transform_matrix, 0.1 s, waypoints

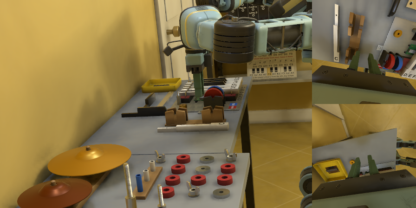R 470 -256 105, 1 0 -100, -100 -1 -1, 23. L 437 237 84, 1 0 -100, 1 -100 0, 26. Base. Camera 146 1732 468, 27 -93 -26, -96 -25 -11
right matrix: 0.008 -1.000 0.010 0.470 -1.000 -0.008 -0.001 -0.256 0.001 -0.010 -1.000 0.105; gripper: 0.023
left matrix: 1.000 0.006 0.011 0.437 0.006 -1.000 -0.001 0.237 0.011 0.001 -1.000 0.084; gripper: 0.026
base: 0.000 0.000 0.000

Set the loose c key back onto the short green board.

right matrix: -0.001 -1.000 0.006 0.470 -1.000 0.001 0.002 -0.255 -0.002 -0.006 -1.000 0.105
left matrix: 1.000 0.006 0.004 0.436 0.006 -1.000 0.005 0.272 0.004 -0.005 -1.000 0.082
